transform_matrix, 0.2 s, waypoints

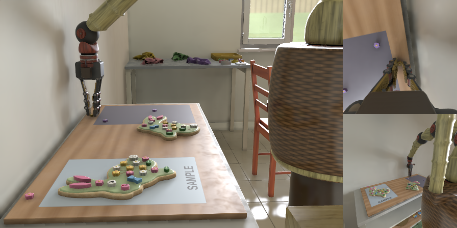R 829 -1 38, 1 0 -100, 97 24 0, 15. Base. Camera 118 1092 353, 33 -91 -25, -94 -34 -1
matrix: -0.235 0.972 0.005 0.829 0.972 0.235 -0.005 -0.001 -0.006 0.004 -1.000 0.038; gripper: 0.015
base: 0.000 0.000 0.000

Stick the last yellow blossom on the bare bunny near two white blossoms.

matrix: -0.360 0.933 0.010 0.762 0.933 0.360 -0.002 0.006 -0.006 0.008 -1.000 0.070; gripper: 0.010
base: 0.001 0.000 0.000
